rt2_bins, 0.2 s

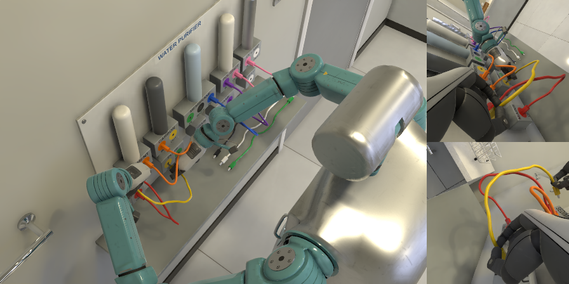R 515 28 1022, 37 19 -91, 1 98 21, 0, tips 18 40 106, 19 56 107, 6 45 63. L 506 200 1172, 26 3 -96, -7 100 1, 0, tips 18 -38 107, 19 -53 109, 6 -45 62. Base. Camera -44 585 2273, 35 -47 -81, -80 -61 0

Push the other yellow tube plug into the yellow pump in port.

0 131 126 127 128 128 128 254 128 128 128 128 128 128 128 128 128 128 128 128 128 128 128 255 128 128 128 128 128 128 128 128 128 128 128 128
